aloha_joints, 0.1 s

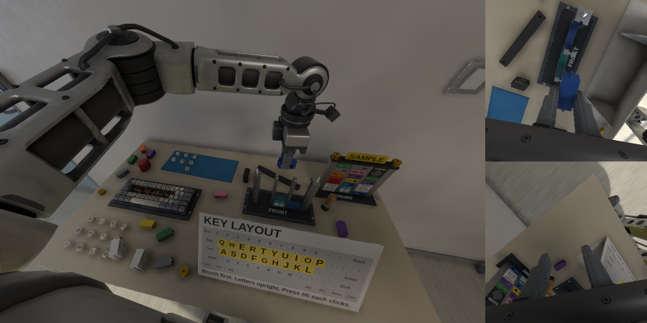R joints 115 94 -105 127 -86 98 -36, 300 -380 260, 0 0 -100, -94 35 0, 44. L joints 100 10 -99 82 -78 84 -9, 450 -14 243, -2 0 -100, -98 -18 2, 21. Torso joints 478. Base. Head 14 45. Camera 119 20 553, 69 18 -71, 25 -97 0
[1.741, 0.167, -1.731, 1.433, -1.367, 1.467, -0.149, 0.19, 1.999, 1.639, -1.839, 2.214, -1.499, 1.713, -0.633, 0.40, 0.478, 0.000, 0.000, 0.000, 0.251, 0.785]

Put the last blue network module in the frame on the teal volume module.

[1.679, 0.121, -1.758, 1.377, -1.428, 1.414, -0.269, 0.00, 1.999, 1.639, -1.839, 2.215, -1.498, 1.713, -0.632, 0.40, 0.478, 0.000, 0.000, 0.000, 0.250, 0.785]
